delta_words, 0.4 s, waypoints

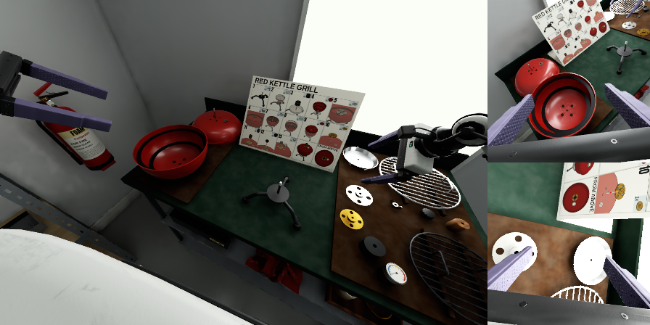R 434 400 387, -8 87 49, 39 -43 82, 128. L -326 180 351, 64 62 45, 50 11 -86, 128. Base. Camera 500, 0 72 70, 100 0 0

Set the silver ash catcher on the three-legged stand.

R right 23 down 12 away 9 tipnear 1 ccw 5 tipright 11 L right 0 B500500500
